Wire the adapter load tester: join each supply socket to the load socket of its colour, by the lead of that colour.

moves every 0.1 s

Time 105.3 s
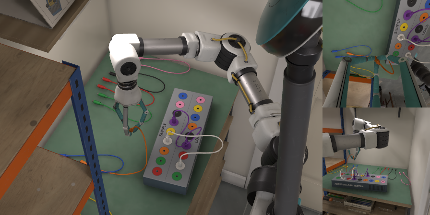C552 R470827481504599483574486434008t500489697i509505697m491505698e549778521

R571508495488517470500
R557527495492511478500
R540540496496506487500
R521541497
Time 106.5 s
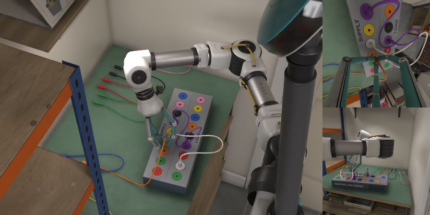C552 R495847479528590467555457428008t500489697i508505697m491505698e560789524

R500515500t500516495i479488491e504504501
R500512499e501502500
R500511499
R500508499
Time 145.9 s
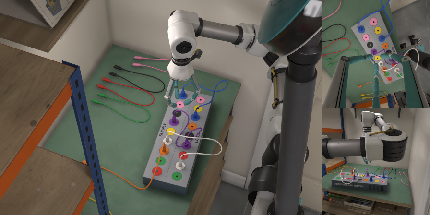C552 R505824508499600500529501404028t500480700i518510699m483510699e586782526

R433498468502479505500e446478499
R433498468503476505500
R434499468504475506500
R433500468504474506500
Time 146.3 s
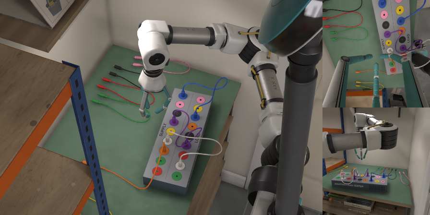C552 R481823497494600502554505416026t500480700i517510699m484510699e565775524

R434500468505473506500
R434504468505473506500
R435511469505473505500
R440524471505475505500e455506484
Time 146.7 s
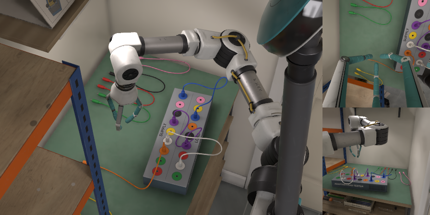C552 R457825487487599504578513438026t500480700i517510699m484510699e545774519

R447537474506476505500e462510485
R456550478506478505500
R462557481505481504500
R468557484504486503500
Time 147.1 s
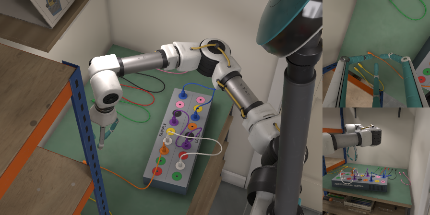C552 R439840479481598506591520462026t500480700i517510699m484510699e532779514

R472551486502491502500
R479540489501496502500
R485528492
R492516495
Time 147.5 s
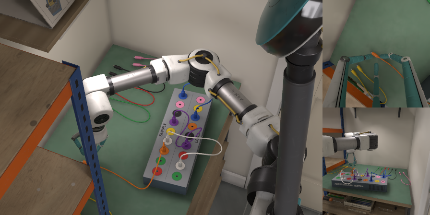C552 R430856475479598507593522470026t500480700i517510699m484510699e525786510

hold
hold
hold
hold
R500512499
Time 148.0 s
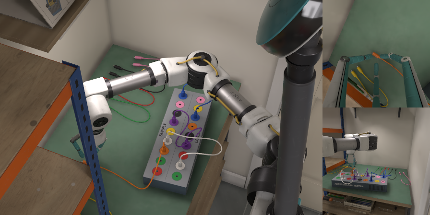C552 R429858475478597507593523470026t500480700i517510699m484510699e525787510

R499524499500501500500
R499529499
R498521499
R497511499501500501500
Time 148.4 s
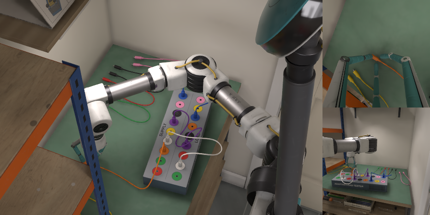C552 R429866475478597507592523469026t500481699i517510699m484510699e524790510

R496506501501500501500
R496505501501500501500
R498505501501500502500
R500505500501500503500
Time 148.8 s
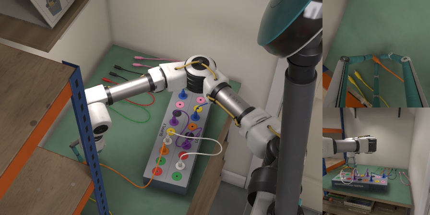C552 R427867475476597508592525469026t500481699i517510699m484510699e524791509

R501505500502500504500t500498501i498499500m501499500
R500505500502500506500t500501500i497498499m503498499
R499505500503500508500t500506499i492496498m508496498
R499504500504500510500t500506498m507496498
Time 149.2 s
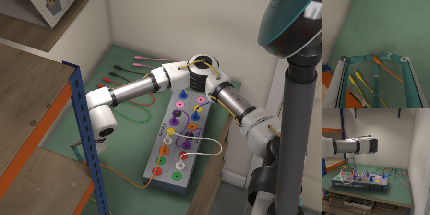C552 R426867475469595510590533470018t500483698i513507698m487507698e526791511

R499504500504500511500t500504499i496498499
R500503500504500511500m502498499e512500507
R499502500503500510500t500504500i496497499m504497499
R500498500503500507500t500505499i495497499m506497499
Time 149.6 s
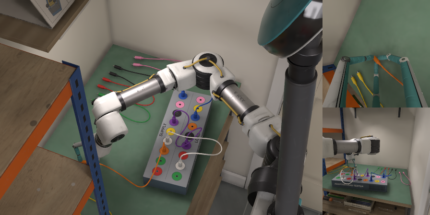C552 R425867476457589514585545472013t500485698i510506697m490506697e530791514

R501493499502500505500t500507498i493496498m508496498
R501484499t500508498i491495497m509495497
R501475498i490495497m510495497
R500478499
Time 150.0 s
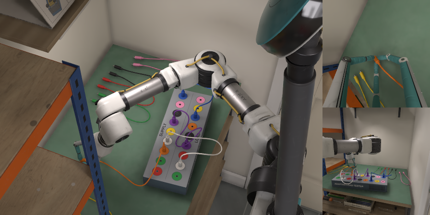C552 R425863476453587516582550473010t500488698i509505697m491505697e532790514

R500487499
R501496499
hold
Ri490495496
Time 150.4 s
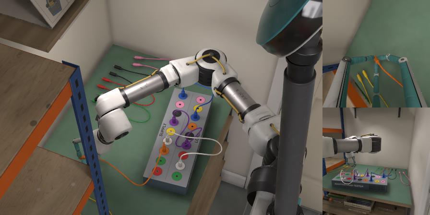C552 R425860476453587516582550473010t500487698i509505698m491505698e532788515

hold
R504496500t500511497i485492494m515492494
R513488503t500515494i479489490m521489490
R526475507499501499500t500515494
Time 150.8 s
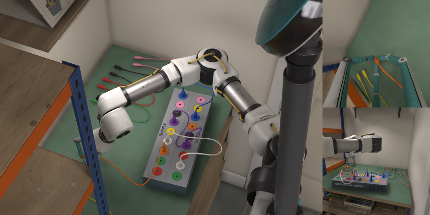C552 R427858477453587516582550473008t500489697i508505697m492505697e533788515

R541461512496503497500
R551451515491507494500i479488490m521488490
R556447518486511490500
R558446519482514487500e543485513
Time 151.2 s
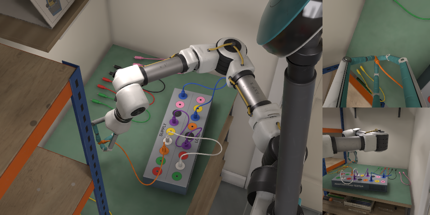C552 R445843482461591510583540460008t500489697i508505697m492506697e547783521

R559448520479517483500e539485510
R561453521478519481500
R565462523479521479500
R569474524480521477500
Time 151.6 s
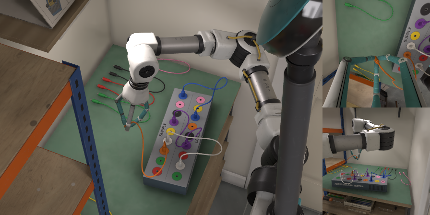C552 R468828489482598492576509435008t500489697i508505697m492506697e560779524

R572485525481521476500
R573493525482521476500
R574498525484520476500
R575501525487517477500
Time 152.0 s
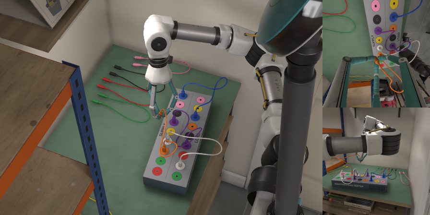C552 R495826497505596473555475420008t500489697i508505697m492505697e575781526

R574507524490514480500
R567517521493510485500
R551532515496506491500
R533541508
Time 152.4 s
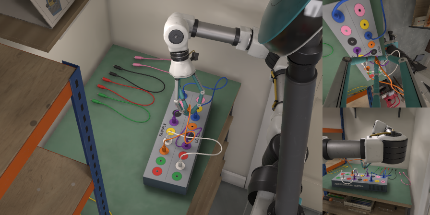C552 R517833504516592464540460418008t500489697i508505697m492505697e591785525

R516540503
R506530500
R501516499
Rt500513495i479489490m522489489
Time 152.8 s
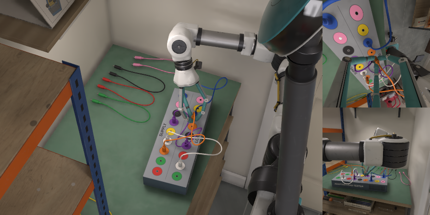C552 R520843504517592463540460418008t500489697i508505697m492505697e596787524

R500500499501500500500
hold
hold
hold
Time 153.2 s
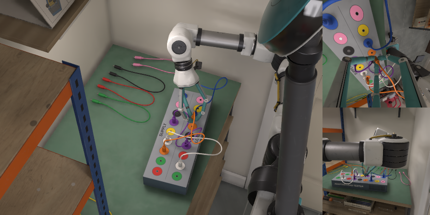C552 R520843505517592464540460417008t500489697i508505697m492506697e596787524

hold
R500507499
R500514500
R501518500
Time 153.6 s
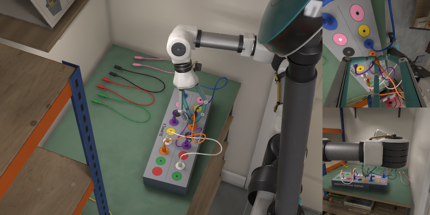C552 R520846505517592464540460417008t500489697i508505697m492506697e596788524

R501515500
R501512499
R500510499
R500507500t500516494i479487490m520487490
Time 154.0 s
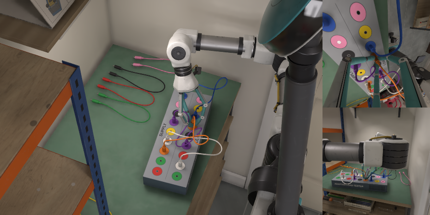C552 R520851505517592464540460417008t500489697i508506697m493506697e596788524

R500505500
R500503499500500500500
R500503499
hold
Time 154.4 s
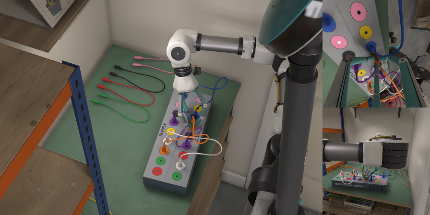C552 R520851505517592464540460418007t500490697i508506697m492506697e596789524

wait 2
R501501499t500513496i483488493m517488493
R501500499t500510497i486490494m514490494
R501499498502500501500t500506499i491493497m509493497
R501499497505500502500t500498501i500499500m499499500
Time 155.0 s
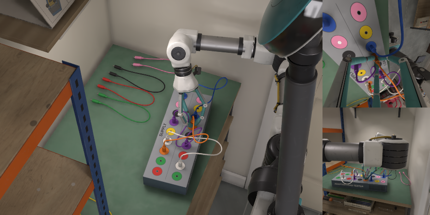C552 R520851505517592465540461417009t500489698i508506698m492506698e596789524

R502497495510500505500t500493502i507503502m493503502
R503495494515500507500t500492502i508503502m492503502
R503491492520500510500i507503501m493503501
R504486492523500511500t500498500i503501500m497501500
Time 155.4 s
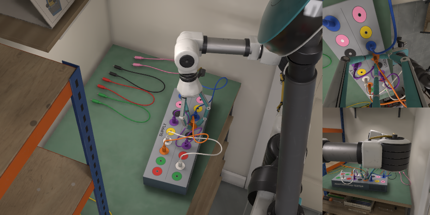C552 R520850505508598482543481412026t500481700i517510699m483510699e601788523

R503483492521500510500
R503482494515500507500i499500500m501500500
R501487496508500503500
hold
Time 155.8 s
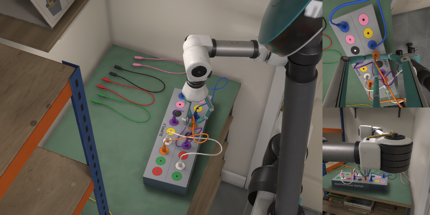C552 R520845504500600500544500410025t500481699i516510699m484510699e606787522

hold
R500499499500500500500
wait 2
R500497500t500505500i496498500m504498500
R499496501
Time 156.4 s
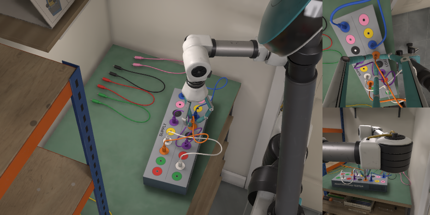C552 R520845505500600500544500410022t500482699i515509699m485509699e605786522

Rt500505500i496497500m504497500
Rt500505500i496497500m503497500
Rt500505500m503498500
Rt500505500i496498500m504498500
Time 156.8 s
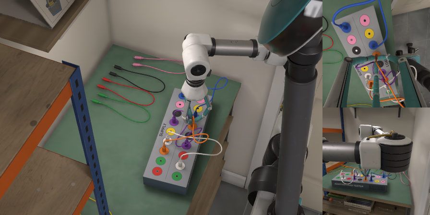C552 R519844505500600500544500410009t500490699i510505699m490506699e605786522

Rt500505500i496498500m504498500
Rt500505500i496498500m504498500
Rt500499500i501500500m500500501
Rt500505498i494496498m506496498
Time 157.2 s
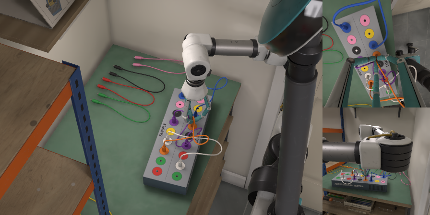C552 R519844505500600500544500410004t500493700i508505700m492505700e605786522

Rt500510496i488493495m511493495
Rt500511496i487492494m513492494
R500501499t500509497i489494496m510494496
R500504500
R501507500
R501511500t500509497i488493495m511493495
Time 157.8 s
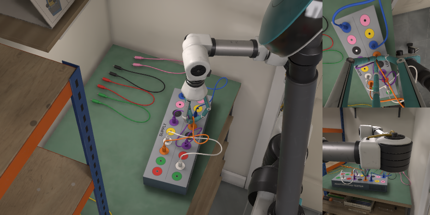C552 R519845505500600500544500410002t500494699i507504699m493504699e605786522

R501516500t500510496i487492494m513492494
R501517500t500511496i485491494m514492494
R501516500
hold
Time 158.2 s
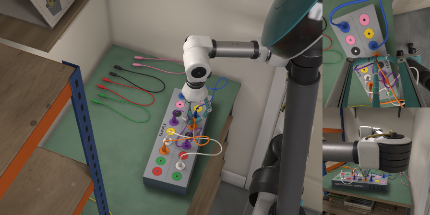C552 R520846505500600500544500410002t500495698i507505698m493503698e606787522

R500514500i485491495
hold
hold
hold
R500505500
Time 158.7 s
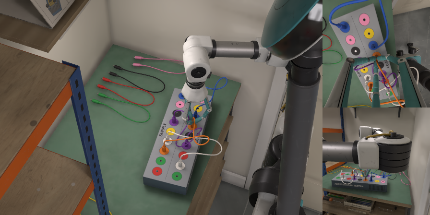C552 R520846505500600500544500410002t500495699i507505698m493503698e606787522

R500496500t500506498i490494498m510496497
R500486500t500495500i501499500m499501499
R500475499t500487501i508504501m492506501
R498459497t500486501i510505500m490507500
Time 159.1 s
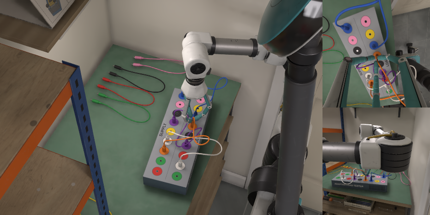C552 R519842506500600500544500410016t500485699i512507699m488507699e605787522

R493449493t500492501m492505501e482490505
R476449486i503501500m497501500
R459456477e445481510
R444472470501498501500e433481507
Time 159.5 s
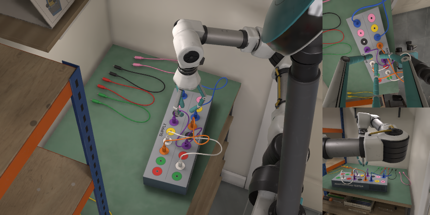C552 R510825501500600500544500410027t500480700i517510699m483510699e593782525

R436486466502496501500e432483504
R434495464503494503500
R434499463503492503500
R433499463503491504500
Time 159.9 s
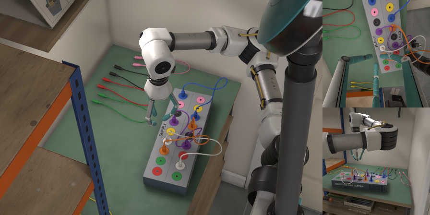C552 R487823489498600503551503414026t500480700i517509699m483509699e568776525

R434499463503491504500
R434499464504491505500
R434499464504490505500e439491478
R434499464504490505500e441489474
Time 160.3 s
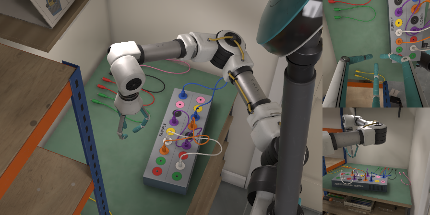C552 R463823477493600506560509420026t500480700i517509699m483509699e544773519

R434500463504489504500
R434504464505490504500
R435510465505490504500
R440523467505491504500
